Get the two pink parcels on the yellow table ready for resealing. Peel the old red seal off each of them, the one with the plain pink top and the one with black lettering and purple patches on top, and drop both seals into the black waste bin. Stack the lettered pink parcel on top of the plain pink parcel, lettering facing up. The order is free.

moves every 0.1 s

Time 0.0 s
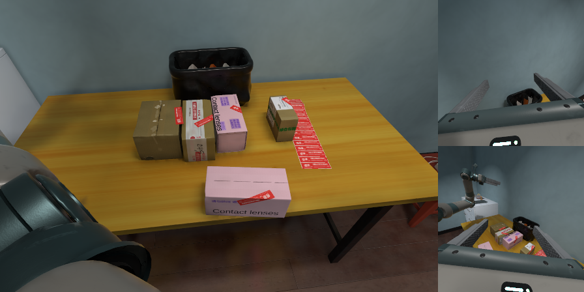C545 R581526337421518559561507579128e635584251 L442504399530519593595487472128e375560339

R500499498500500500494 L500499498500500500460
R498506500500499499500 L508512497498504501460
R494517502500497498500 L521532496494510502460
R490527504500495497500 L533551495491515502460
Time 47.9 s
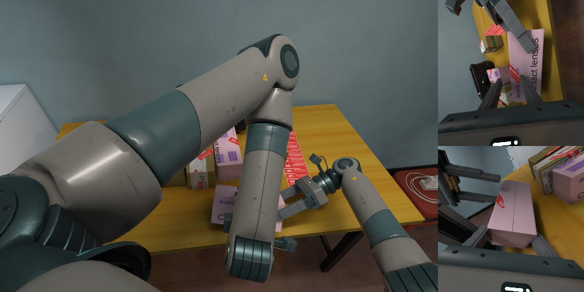C545 R534663340413544476507558581093e586616273 L516644341505560580496580441051e522553353

R499500496505498499500 L500495494496495499503
R498499495509498499500 L500493488491490498500e483483513
R498498496511498499500 L501492482486487497500
R498498497511500501500 L501494480484486497500
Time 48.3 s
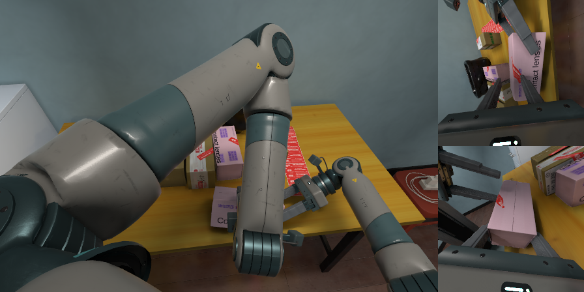C545 R533664339415547478507553585093e588618269 L516642339500564576502576436054e518548356

R498498498511500501500 L503495482484486497500
R497500498511500501500 L503498483484486497500
R497499499512500501500 L505500485484486496500
R497500499511500501500 L505502487483486495500
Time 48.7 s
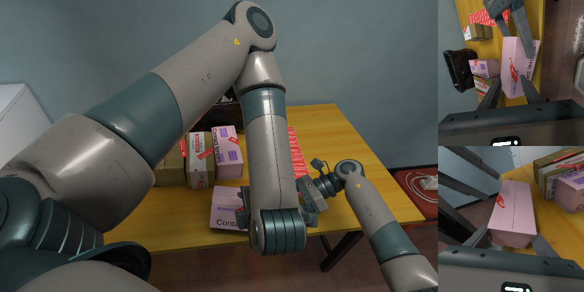C545 R532663339415550485507540592093e591622265 L517641333490580560518561422054e509542362

R498501498511500501500 L506503490483487495500
R497500499511500501500 L506504491483487494500
R497501498511500501500 L507505493484487494500
R498502499512500501500 L508506495484487493500
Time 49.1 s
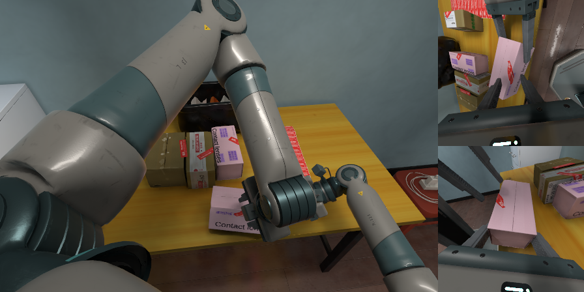C545 R532664339415551491507527596093e593626259 L519642330488590541534543416054e496540368

R498502499512500500500 L509507498483488493500
R498503499512500500500 L510507500483488492500
R497503499511500500500 L510506503483488492500
R497503499511500501500 L511506504484489492500
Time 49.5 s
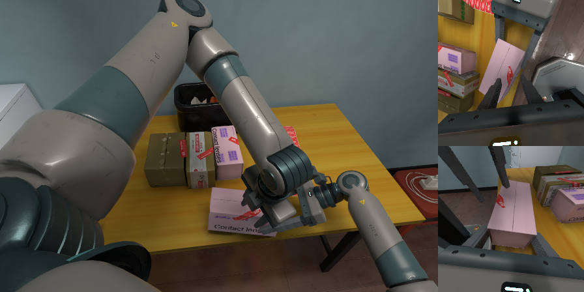C545 R531666339415553498507515599093e594629255 L522645330490597523548525416054e479541373

R497503500511500501500 L512506507484489491500
R498504499511500501500 L512505508485490491500
L509503507489493493500
hold
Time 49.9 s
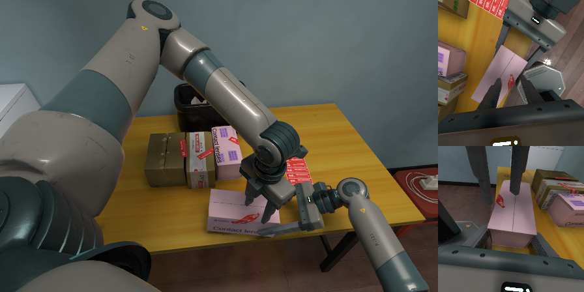C545 R530668339415552505507501600093e594632250 L527647333499600502561502420054e464545376

R500498499501500500500
hold
hold
R499499499500500499500 L500499499500500500476
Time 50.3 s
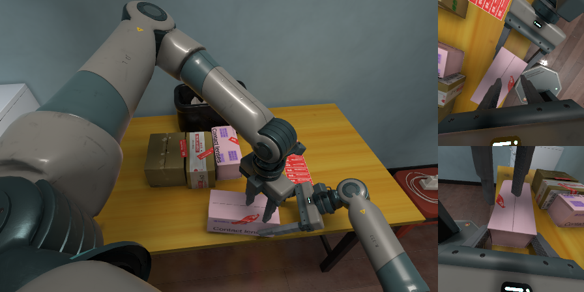C545 R530667339415553505507501600093e594632250 L527647333500600500561500421054e463545376

R498500499500500497500
R498500499500500496500
R499500499501500495500
hold
